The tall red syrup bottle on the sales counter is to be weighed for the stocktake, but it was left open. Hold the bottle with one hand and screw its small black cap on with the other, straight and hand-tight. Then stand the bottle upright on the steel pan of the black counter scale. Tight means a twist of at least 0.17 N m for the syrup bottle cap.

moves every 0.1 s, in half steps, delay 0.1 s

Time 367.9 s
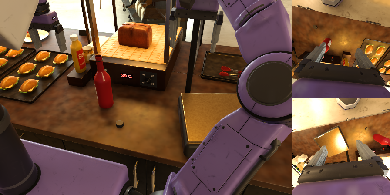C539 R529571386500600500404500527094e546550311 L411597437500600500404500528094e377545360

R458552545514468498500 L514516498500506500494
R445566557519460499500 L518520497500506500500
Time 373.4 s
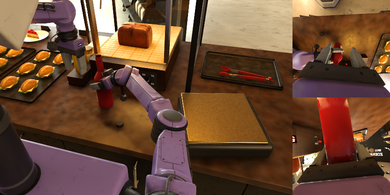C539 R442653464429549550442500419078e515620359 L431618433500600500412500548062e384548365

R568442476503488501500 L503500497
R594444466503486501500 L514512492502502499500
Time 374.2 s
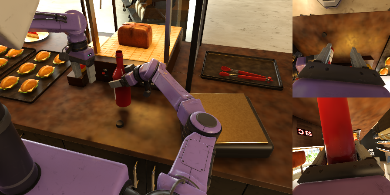C539 R469644455424549542451500413078e541618351 L442630431500600500413500550062e392551369

R613488460502492499500 L585602480502504499500
R613488460503492501500 L582604479502504499500
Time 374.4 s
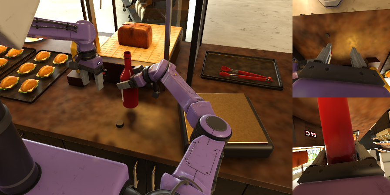C539 R478644452423550540453499412078e546618348 L449638430499600499414500550062e398554371

R612490461503492501500 L579606481502504499500
R612490463501492502500 L575610482502504499500
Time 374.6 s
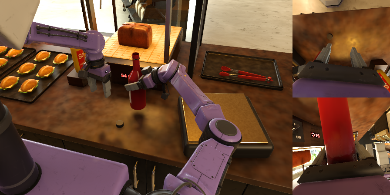C539 R486644449422549539455500411078e550618345 L455646428499600500414500551062e403557374

R610490464500492500500 L569610483501504497500
R599490466 L555602486501504497500e549560530
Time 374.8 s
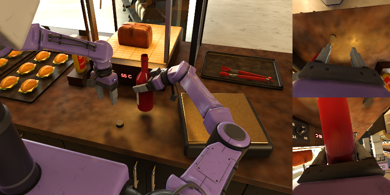C539 R495644446421549537457500410078e554618342 L461655427499600500415499552062e409562376

R584490472503494501500 L539590489501504497500
R562488477503496501500 L523570493502504499500
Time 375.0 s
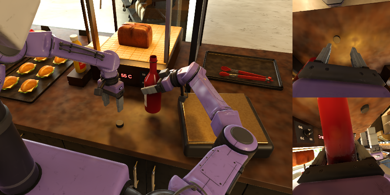C539 R503645443421550536458499409078e557618339 L465663426499600499415500553062e412566378

R543488484 L511550495
R526488489 L503528497
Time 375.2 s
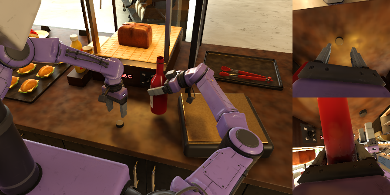C539 R507644441420549535460500409078e558618338 L467669425500600500416500554062e414569379

L499512498
hold
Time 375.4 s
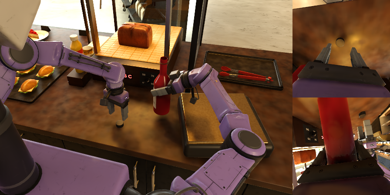C539 R510644441420549535460500408078e559618337 L468671425500600500416500555062e414570379

hold
hold
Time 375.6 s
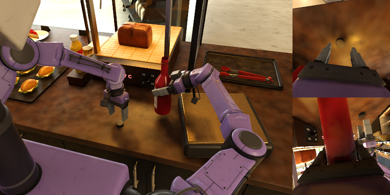C539 R510644441420549535460500408078e559618337 L468671425500600500416500555062e414570379

hold
hold
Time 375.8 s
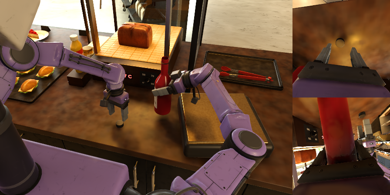C539 R510644441420549535460500408078e559618337 L468671425500600500416500555062e414570379

R498492494 L498498496
R498490494 L498496494
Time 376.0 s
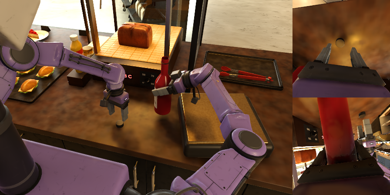C539 R510644441420549535460500408078e559618337 L468671425500600500416500555062e414570379

hold
hold
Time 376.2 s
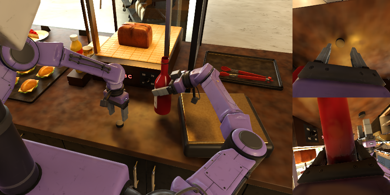C539 R510644441420549535460500408078e559618337 L468671425500600500416500555062e414570379

hold
hold
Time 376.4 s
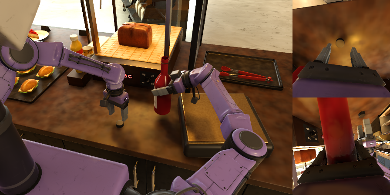C539 R510644440420549535460500408078e559618337 L467671425500600500416500555062e414570379

L500518496
L501538493
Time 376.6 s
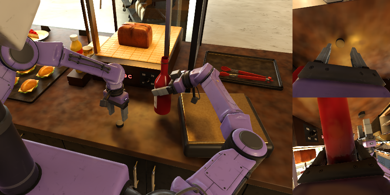C539 R510644440420549535460500408078e559618337 L468671425500600500416500555062e414570379

L501556493
L501556493
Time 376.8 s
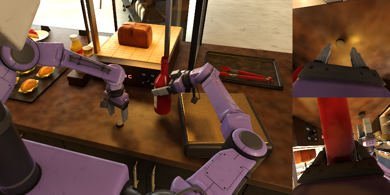C539 R510644440420549535460500408078e559618337 L468674425500600500416500555062e415572380

L500546496
L500532496
